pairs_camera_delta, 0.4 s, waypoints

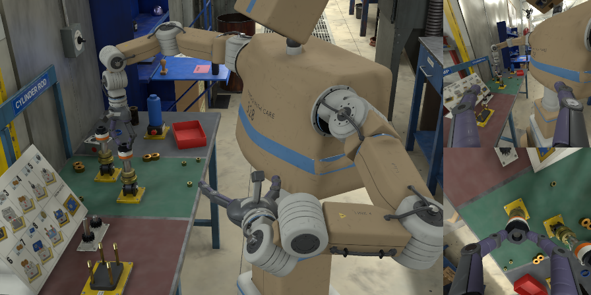R -341 -15 1781, 3 89 46, -83 -23 51, 32, tips 0 -25 146, 0 24 146. L 36 71 1013, -18 -38 91, 98 -6 17, 126, tips 0 75 146, 0 -74 147. Base. Camera 1013, -3 -89 -46

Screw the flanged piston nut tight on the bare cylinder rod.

R: position x=+0 y=+0 z=-1 rotation rx=-0.2 ry=-7.2 rz=-3.5 grip=+9 thumb thumb_x=+0 thumb_y=-5 thumb_z=+0 index index_x=+0 index_y=+5 index_z=+0 | L: position x=+0 y=+0 z=+0 rotation rx=-0.1 ry=+0.0 rz=+0.0 | base forward=+0 left=+0 turn_left=+0.0
